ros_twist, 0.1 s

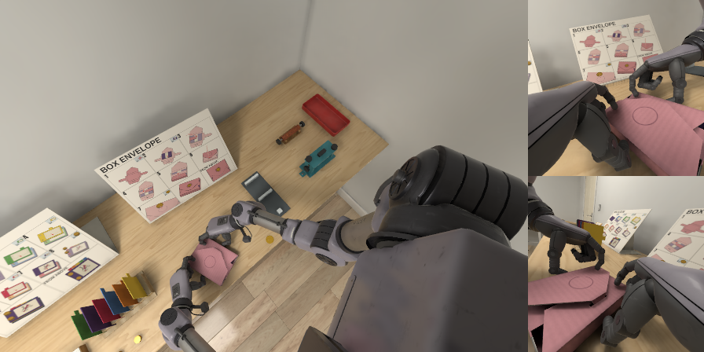R 409 -51 818, 4 51 -86, 87 40 28, 37, tips 16 11 115, 24 82 116, 5 43 74, -11 40 66, -27 38 59. L 411 54 823, 0 -50 -87, -88 42 -24, 37, tips 15 -11 115, 24 -82 116, 5 -44 74, -11 -40 66, -27 -38 59. Base. Camera 188 -50 1768, 18 -33 -93, -87 -49 0

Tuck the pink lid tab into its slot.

right_twist: {linear: {x: 0.000, y: 0.000, z: 0.000}, angular: {x: 0.00, y: 0.00, z: 0.00}}
right_gripper: {position: 0.036}
right_thumb: {thumb_x: 0.000, thumb_y: 0.000, thumb_z: 0.000}
right_index: {index_x: 0.000, index_y: 0.000, index_z: 0.000}
right_middle: {middle_x: 0.000, middle_y: 0.000, middle_z: 0.000}
right_ring: {ring_x: 0.000, ring_y: 0.000, ring_z: 0.000}
right_little: {little_x: 0.000, little_y: 0.000, little_z: 0.000}
left_twist: {linear: {x: 0.000, y: -0.001, z: -0.011}, angular: {x: 0.00, y: 0.00, z: 0.00}}
left_gripper: {position: 0.037}
left_thumb: {thumb_x: 0.000, thumb_y: 0.000, thumb_z: 0.000}
left_index: {index_x: 0.000, index_y: 0.000, index_z: 0.000}
left_middle: {middle_x: 0.000, middle_y: 0.000, middle_z: 0.000}
left_ring: {ring_x: 0.000, ring_y: 0.000, ring_z: 0.000}
left_little: {little_x: 0.000, little_y: 0.000, little_z: 0.000}
cmd_vel: {linear: {x: 0.000, y: 0.000}, angular: {z: 0.00}}
